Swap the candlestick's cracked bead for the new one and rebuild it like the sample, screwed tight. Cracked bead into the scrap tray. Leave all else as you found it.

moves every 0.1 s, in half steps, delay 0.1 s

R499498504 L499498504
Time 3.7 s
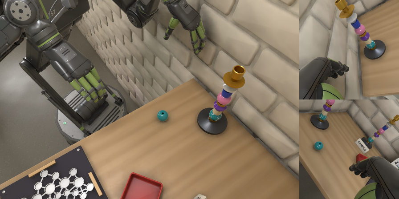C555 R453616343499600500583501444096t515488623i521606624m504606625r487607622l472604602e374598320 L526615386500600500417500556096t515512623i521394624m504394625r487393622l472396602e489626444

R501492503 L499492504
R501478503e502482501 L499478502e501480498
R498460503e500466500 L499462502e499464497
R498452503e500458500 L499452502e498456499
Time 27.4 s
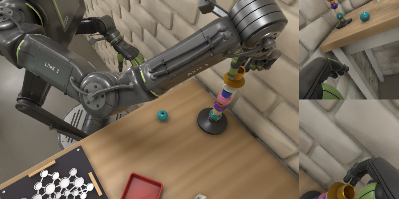C555 R554596338500600499580501560037t515521624i524573625m506573625r490540566l479539560e476587314 L479672405513594470418527551096t515512623i521394624m504394625r487393622l472396602e394658473

R497496505500600500500
R498498506500600500500
R499496504498600499500
R499496504498590499500
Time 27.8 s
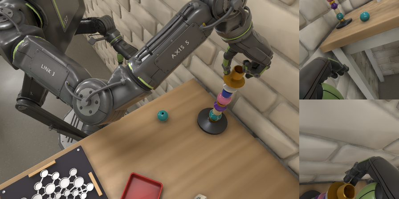C555 R554596339500600500599500490037t515521624i524573625m506573625r490540566l479539560e473589311 L479672405513594470418527550096t515512623i521394624m504394625r487393622l472396602e394658473

R498496503500554500500
R498496503500520500500
hold
R497498501
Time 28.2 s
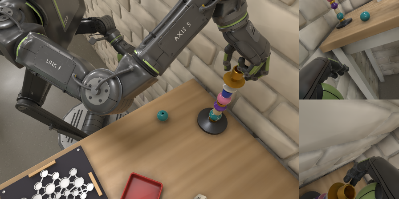C555 R554596339500600500590500457037t515521624i524573625m506573625r490540566l479539560e477587315 L479672405513594470418527550096t515512623i521394624m504394625r487393622l472396602e394658473

hold
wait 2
R499498502
hold
hold
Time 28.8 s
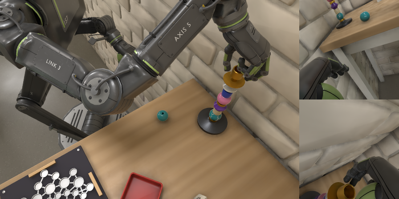C555 R554596339500600500590500457037t515521624i524573625m506573625r490540566l479539560e477587315 L479672405513594470418527550096t515512623i521394624m504394625r487393622l472396602e394658473

Rm500499500
Rt500510500i500490500m500489500
R499498502t500504499i500499500m500498499
Rt500503500i500497500m500496500
Rt500498500i500496500m500495500
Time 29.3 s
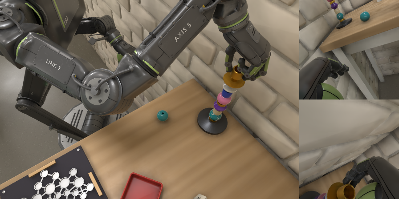C555 R554596339500600500590500457027t515526624i524568625m506568626r490540566l479539560e477587315 L479672405513594470418527550096t515512623i521394624m504394625r487393622l472396602e394658473

Rt500498500i500496500m500496500
Rt500498500i500496500m500496500
Rt500505500i499499500m500498499
Rt501510498i499498499m500496498r500500497l500500497
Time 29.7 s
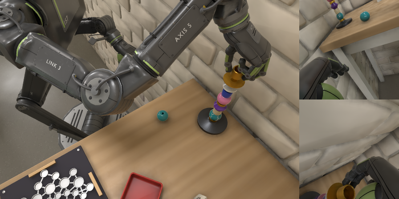C555 R555596339500600500590500457026t515523624i524565625m506565626r490540566l479539560e477587315 L479672405513594470418527550096t515512623i521394624m504394625r487393622l472396602e394658473

Rt500508498l501500497
R496500502t501508498i500497499m500495498r500500497
Rt501509498i500495499r500500497l501501498
R498502503t501510498m499494498l500500498
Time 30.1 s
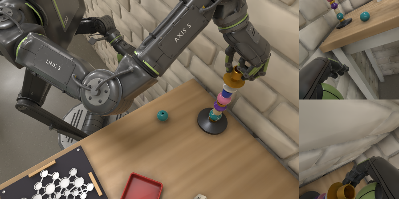C555 R554596339500600500590500457024t515526624i524565625m507565625r491540562l479539557e477588315 L479672405513594470418527550096t515512623i521394624m504394625r487393622l472396602e394658473

R498504503500474500500i499495499m499493498r500500497l500500498
R498506503502432501500t501512498i499494499r500500497l500500498
R499506502502406501500t500513497i499493498m500492497l500501498
R498506503502400501500t500515496r499501498l500501498
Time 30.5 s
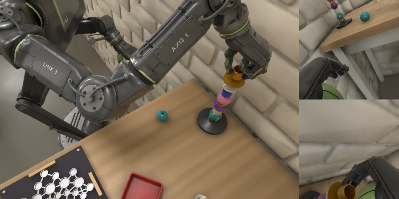C555 R554596339500600500599500488022t516527624i524565625m506564625r491540559l479540554e475589312 L479672405513594470418527551096t515512623i521394624m504394625r487393622l472396602e394658473

R498506503500398500500l500501498
R499506502500398500500r500501498
R499506502502402501500t499514496r500501499l500501499
R499506502502408501500
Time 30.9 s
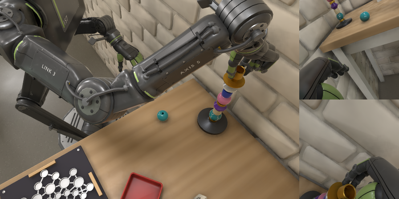C555 R554596339500600500581500558022t516527624i524564625m506564624r490541557l478541552e474589312 L479672405513594470418527550096t515512623i521394624m504394625r487393622l472396602e394658473

R498504503502424501500t499509498i499496499m500495499
R498498503500458500500t500502500i500499500m500499500
R499496502500498500500t500498500i500502500m500502500r500499500l500499500
R497496501498540499500t500497500i500504500m500504500
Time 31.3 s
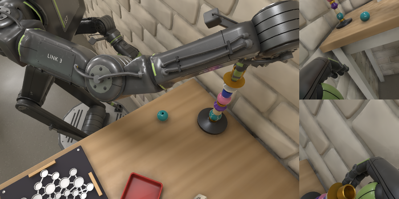C555 R555596339500600500550500587024t516525624i524564625m506564625r490542557l478542551e480581320 L479672405513594470418527550096t515512623i521394624m504394625r487393622l472396602e394658473

R497496501498570499500t500495500i500508500m500509500r500499502l500499501
R496496502498586499500t500494500i500508500r500498503l501499504
R498496503500596500500t499504500i500497500m501497500r500500509l501498508e476516467
R499496504500600500500i500493500m501492500
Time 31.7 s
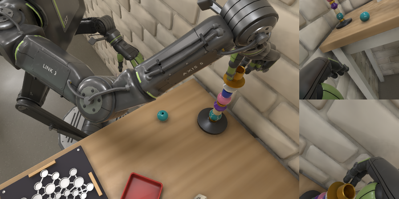C555 R554596338500600499582500557036t516521624i524572625m506572625r490540558l478540553e475588312 L479672405513594470418527550096t515512623i521394624m504394625r487393622l472396602e394658473

R499498504498600499500i500491500m500494500
R498498503498600499500t500504500i500496500m500496500
R498498503499598497500t501502500i499500500m500499500
R498500503499566497500t502509498i499498499m500496499r500500498l500501498
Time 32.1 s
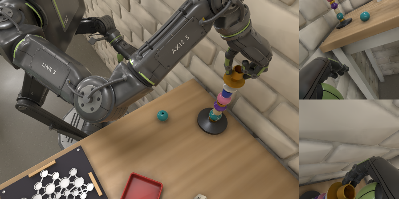C555 R554596339500600500597500477025t514525624i524565625m506566625r490540566l479539560e474588311 L479672405513594470418527550096t515512623i521394624m504394625r487393622l472396602e394658473

R498502503500524500500t502515496i499495498m499493497r500500497l501500497
R499502502501472503500t502517495i499493498m499492497l501500497
R499504502501426503500t502517495i499492498m500491496r500500497l501500497
R497504501502404501500m500491497r500500497
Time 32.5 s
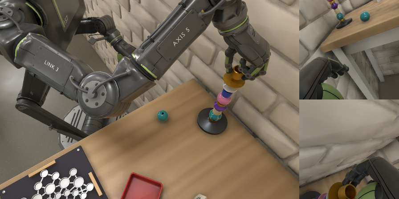C555 R554596339500600500597500474023t515527624i524564625m506565625r490540563l479539557e476588313 L479672405513594470418527551096t515512623i521394624m504394625r487393622l472396602e394658473

R499504502502400501500r500500497l500500498
R499504502502398501500t500516496r500500497l500500498
R498504503502398501500
R498504503502402501500t499516496r500501497l500501498
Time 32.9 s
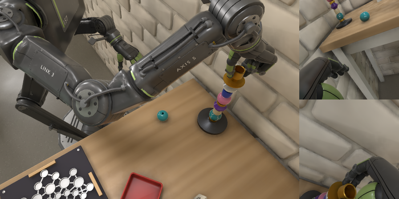C555 R554596339500600500589500546022t517527624i524565625m506564624r490540559l479539554e473589311 L479672405513594470418527550096t515512623i521394624m504394625r487393622l472396602e394658473

R499504502502408501500
R498500503503430499500t499508498i499496499m500496499r500500499
R498496503500466500500t500500499i500499500m500500501r500499501l500499501
R499494502500510500500t500498500i500502500m500502500
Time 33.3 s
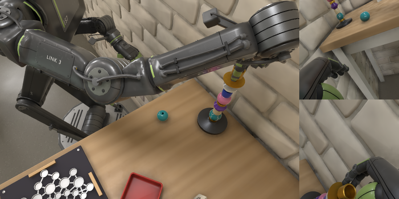C555 R555596338500600500552500585023t517527624i524564625m506564625r491541557l479540552e479582319 L479672405513594470418527550096t515512623i521394624m504394625r487393622l472396602e394658473

R499494502500550500500t500497500i500504500m500504500r500500501
R497496501498574499500t499495500i500508500m500508500r500500502l500500502e467538452
R496496502498588499500t499494500i500508500m500507500r500500503l500500503
R495496504498596499500t498505500i500496500m501496500r499500507l500500506
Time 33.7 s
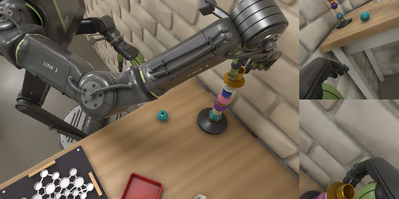C555 R555596338500600500574500567031t516523624i524569625m506569625r491540559l478539554e476586314 L479672405513594470418527550096t515512623i521394624m504394625r487393622l472396602e394658473

R498494506498598499500t499506500i500492500m501496500
R501498506500600500500t500503500i500498500m500499500
R501498503501600498500t500506499i499500499m500498499r500501500l501500500
R498498503499592497500t501513497i499497499m500495498r500500497l501500497
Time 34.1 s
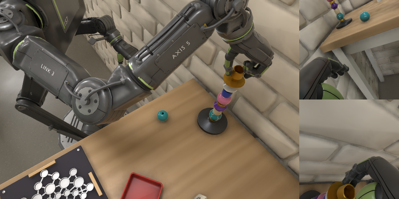C555 R554596339500600500600500491029t515524624i524568625m506569625r490540566l478539559e473588310 L479672405513594470418527550096t515512623i521394624m504394625r487393622l472396602e394659472

R498500503498558499500t502518496i499493499m500492498
R499500504500522500500i499494499r500500497
Rt503516496i499493498m499493498r500500497l501501498
Rl501501498
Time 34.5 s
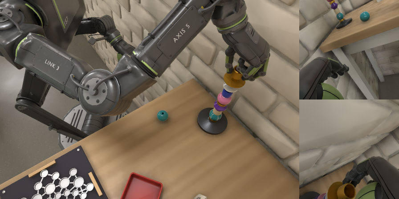C555 R554596339501600500590499457023t514528624i524566625m506566624r490540563l479539557e476587314 L479672405513594470418527551096t515512623i521394624m504394625r487393622l472396602e394659472

Rr500500497l500501498
Rl500500498
R501500503499492502500t503515496i499495499m500495498r500501497l500500498
R501502503501458503500t503514496l500501498
R499502502502420501500t502513497m500496499r500501498l500501498e476506467
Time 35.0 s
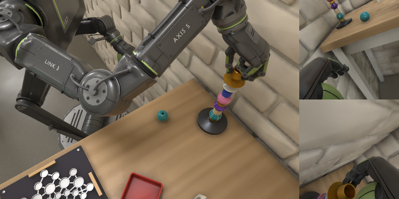C555 R554596339501600499591499459023t514528624i523566625m506565624r490540559l479540553e476587314 L479672405513594470418527550096t515512623i521394624m504394625r487393622l472396602e394659472

R499502502502402501500t501512497i500495499r500501499
R499502502502398501500i500496499m501497499r500501499l500501499
R499502504503398502500t500511497r500501499
R499502504503398502500r499501499
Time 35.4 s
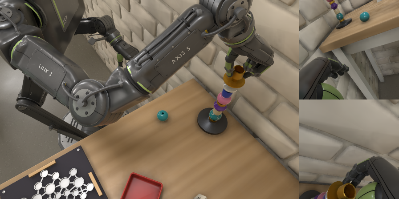C555 R554596338500600499597500523023t515528624i524566625m506565624r490542557l478541551e472588309 L479672405513594470418527551096t515512623i521394624m504394625r487393622l472396602e394658473

R499500504503402499500r499501499
R499500504503408499500t500509498
R498498506503436499500t500504499i500498500m500499500
R498496506t500499500i500501500m500501500r501500500
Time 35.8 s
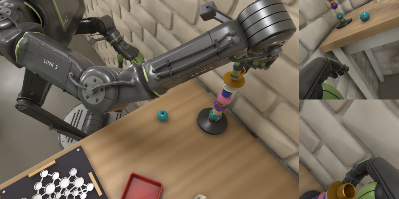C555 R555596338500600499559500581023t515528624i524566625m506565624r489543556l478542551e478583317 L479672405513594470418527550096t515512623i521394624m504394625r487393622l472396602e394658473

R498496503500516500500t500498500i500503500m500503500
R498496503500554500500t500497500i500505500m500505500
R498496503498576499500t500494500i500506500m500506500r500499502l500499501
R496496502498590499500t500494500m500505501r500498506l501498505
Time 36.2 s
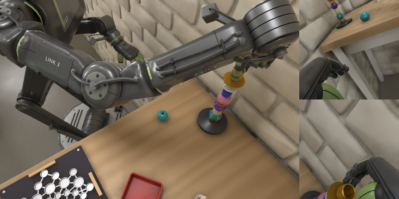C555 R555596338500600499560501580028t515525624i524568625m506567624r490543556l478542551e477584315 L479672405513594470418527550096t515512623i521394624m504394625r487393622l472396602e394658473

R497496505501598498500t500505500i500496500m500497501r500498510l501497508
R498496506501600498500t500506500i500490500m500490500l501498507e487500484
R499498504500600500500m500495500
R499496502498600499500i500496500m500495500
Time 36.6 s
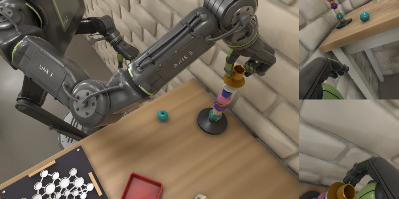C555 R554596339500600500597500525032t515523624i524570625m506570625r491540564l479539557e472588309 L479672405513594470418527550096t515512623i521394624m504394625r487393622l472396602e394658473

R498498503498586499500t501503500i499500500m500499500
R498500503500550500500t502507499i499499500m500497499r499500498l500501499
R498502503500504500500t502512497i499497499m499496498r500500497l500500497
R498502503500452500500t502511497r500500497l501500497
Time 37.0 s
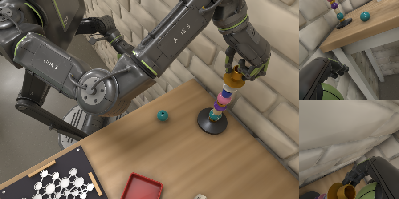C555 R555596339500600500591500458025t514525625i524565625m507565625r490540566l479539559e476586313 L479672405513594470418527550096t515512623i521394624m504394625r487393622l472396602e394658473

R499502502501416503500t502511497i500496498m500495498r500500497l501500497
R499500502502402501500r500500497
R499500502502398501500t500509498i499495499r500500497l500500498
R498500503502398501500t499509498r500500497l500500498
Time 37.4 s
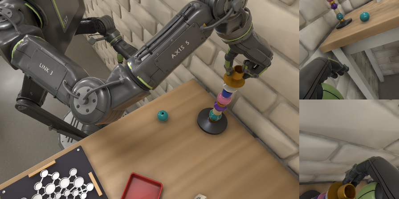C555 R554596339500600500600500508023t516527624i524565625m506565625r490540562l479539556e472588309 L479672405513594470418527551096t515512623i521394624m504394625r487393622l472396602e394658473

R499498504502402501500
R498500503503406499500m500496499r500501497l500501498
R498500503503414499500t499508498i500496499m500497499
R498496503502444501500t500503500i500499500m500499500r499500500l501500500
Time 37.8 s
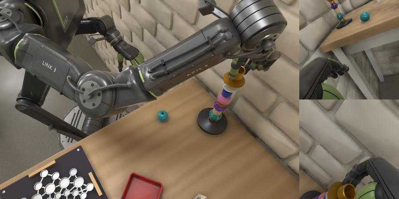C555 R555596339500600500569500573023t516527624i523565625m506564625r490540559l479540553e476585314 L479672405513594470418527550096t515512623i521394624m504394625r487393622l472396602e394658473

R498494503500482500500t500499500i500501500m500501500r500499502l500499501
R498494503498526499500t500497500i500503500m500503500
R497496501498562499500t500496500i500505500m500505500
R497496501500582500500t500495500i500507500m500507500r500500502l500500502e466530451
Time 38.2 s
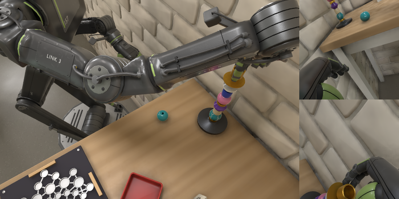C555 R555596339500600500556500583027t516524624i524566625m506566625r490540559l479539554e478582317 L479672405513594470418527550096t515512623i521394624m504394625r487393622l472396602e394658473

R496496502500592500500t499497500m500506500r500501504
R497496505498598499500t499506500i500495500m500496500r500501506l500500506
R499498504498600499500t499507500i500490500m500491500
R501498503499600497500i500495500m500494500
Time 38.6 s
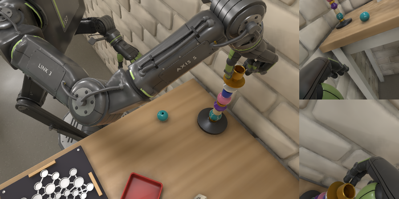C555 R554596338500600500592500539037t516520624i524573625m506572625r491540562l478539556e472587309 L479672405513594470418527551096t515512623i521394624m504394625r487393622l472396602e394658473

R499498504501600498500t500505500m500496500
R498498503500582500500t502504499i499498499m500500499l501500500
R499500504500542500500t502509498i499496499m500498499r499500498l501500498
Rt503512497i499494499m500496499r499500497l501500497
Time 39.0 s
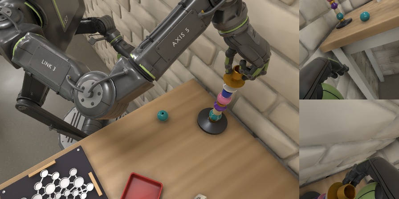C555 R554596339500600500593500462025t514526625i524566625m506565625r491541566l479539560e475586313 L479672405513594470418527550096t515512623i521394624m504394625r487393622l472396602e394658473

Rm500496499
R499498502499500502500t503512497m500496499r500500497l501500497
Rr500500497
Rl500500498
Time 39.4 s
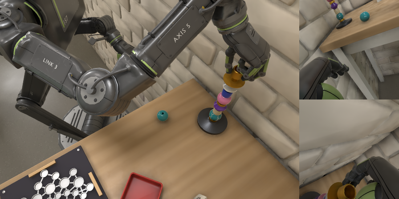C555 R554596339501600500591500458023t514526624i523565625m506565625r490541563l479539557e476586314 L479672405513594470418527551096t515512623i521394624m504394625r487393622l472396602e394658473

R499500502500480500500r500501497l500500498
R499500502502442501500
R498500503502412501500r500501497l500501498
R498500503502400501500
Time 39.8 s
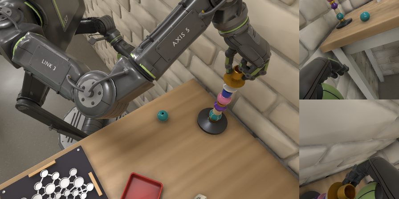C555 R554596339500600500597500476023t515527624i523565625m506564625r490541559l479539554e474587311 L479672405513594470418527550096t515512623i521394624m504394625r487393622l472396602e394658473

R498500503502400501500
R499500504502400501500t500511497i500494498r500501498l500501498
R499500504502402501500
R498500503503406499500
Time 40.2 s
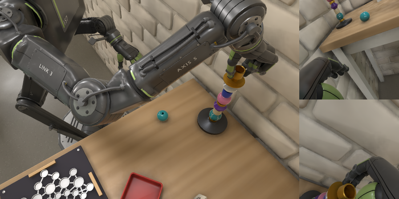C555 R555596338499600500588501548023t516527624i524565625m506564625r490542557l478540552e473587310 L479672405513594470418527550096t515512623i521394624m504394625r487393622l472396602e394658473

R498498503503418499500t500508498i499496499m500498499r500501500
R498496503500452500500t500502500i499499500m500499500r500500501
R498494503498492499500t500499500i500501500m500501500l500500501
R496494502498534499500t500497500i500503500m500504500
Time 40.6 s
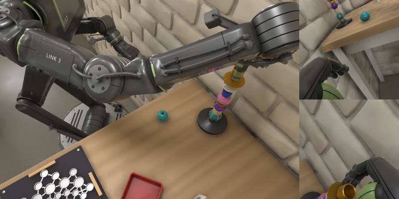C555 R555596338500600500550500587024t516526624i524565625m506564625r490543556l478541551e479580319 L479672405513594470418527550096t515512623i521394624m504394625r487393622l472396602e394658473

R497496501498566499500t500496500i500507500m500507500e470528448
R497496501498584499500t500494500i500508500m500508500r500499504l500500503
R496496502500594500500t499500500i500502500m500503501r500497506l501498505
R497496505500598500500t499507500i500496500m500496501r500498508l501498507
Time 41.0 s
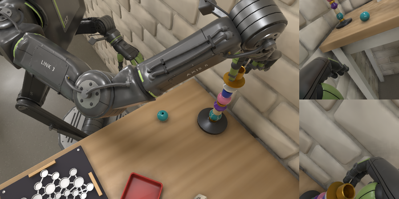C555 R555596338500600499575500566033t516522624i524570625m506570625r490542557l478541552e474585311 L479672405513594470418527550096t515512623i521394624m504394625r487393622l472396602e394658473

R499498504498600499500t499507500i500490500m500490500
R499498504499600497500t500506500i500495500m500494500
R499496504501600498500t500501500i500495500m500495500
R499498504500574500500t501505499i499500500m500499499
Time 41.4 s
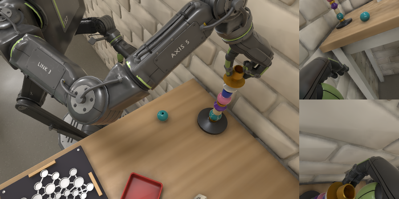C555 R554596338500600499600500499026t514525625i524566625m506565625r490540565l479539559e472586309 L479672405513594470418527550096t515512623i521394624m504394625r487393622l472396602e394658473

R499500504500534500500t502510498i499498499m500497498r500501498l500500498
R498502503499482502500t503514497i499497499m500496498r500500497l501500497
R499502502499434502500r500500497
R499502502501408503500i500495499m500494498r500500497l501501497
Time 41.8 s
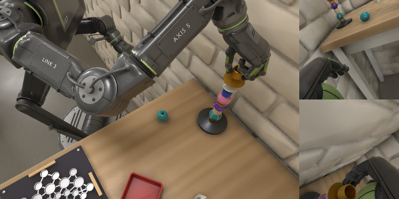C555 R555596339500600500593500464024t514527624i523565625m506565625r490540564l479539558e475585312 L479672405513594470418527551096t515512623i521394624m504394625r487393622l472396602e394658473

R499500502502400501500t501512497r500500497
R501500503502398501500t500512497r500500497l500500498
R499500504502398501500r500500497l500500498
R499500504502402501500
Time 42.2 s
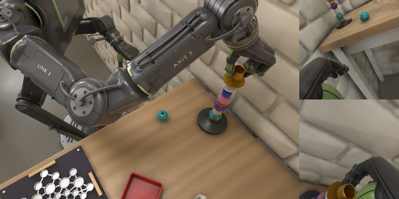C555 R554596338500600499597500525023t516527624i524565625m507565625r490540561l479540555e472587309 L479672405513594470418527551096t515512623i521394624m504394625r487393622l472396602e394658473

R498500503503408502500t499512497r500501497l500501498
R498500503504424501500t499507498i499497499m500497499r500500499l500500499
R498496503503458499500t500501500i500499500m500499500r500500501l500500501
R498494503500500500500t500498500i500502500m500502500
